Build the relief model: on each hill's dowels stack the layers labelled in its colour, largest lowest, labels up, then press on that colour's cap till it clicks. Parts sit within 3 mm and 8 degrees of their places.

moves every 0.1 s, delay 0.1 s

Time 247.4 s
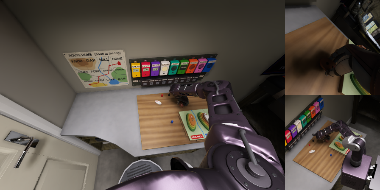C550 R579659362500600500600500510027t509521607i520560606m503561605r489569602l477570592e575572312 E483550

R503493495500482499500
R505494494500479500500
R505493494500479500500e519488489
R504493494500479500500
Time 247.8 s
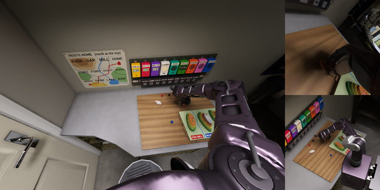C550 R580656361501600500594500533027t509521607i520560606m503561605r489569602l477570592e582568309 E483550

R504494493500479499500
R504494492500479499500e521497483
R504493493499480500500
R504493493499480500500
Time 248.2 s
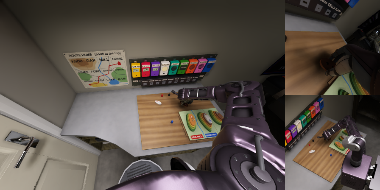C550 R582654359502600500580499559027t509521607i520560606m503561605r489569602l477570592e590565304 E483550

R503493493500479499500
R503493492500479499500
R503493492500479500500
R503494491499480500500
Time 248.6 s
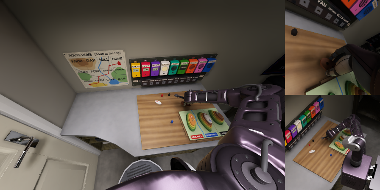C550 R584651356503600500560499580027t509521607i520560606m503561605r489569602l477570592e597562297 E483550

R502494491499479500500
R502493491500479499500
R502493492500479499500
R502494491499480500500
